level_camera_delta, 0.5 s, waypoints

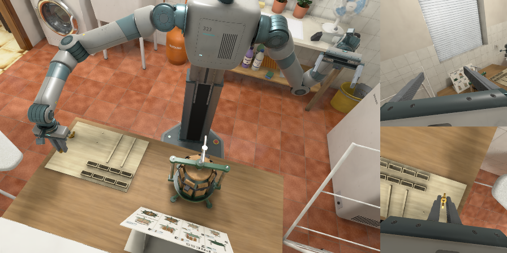R -498 1005 573, -1 100 0, -100 -1 10, 17. L 603 542 678, -54 7 -84, -82 16 55, 128. Base. Camera 1148, 8 80 60, 99 -11 0

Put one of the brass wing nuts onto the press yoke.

R678383473500485499483 L500500500500500500500
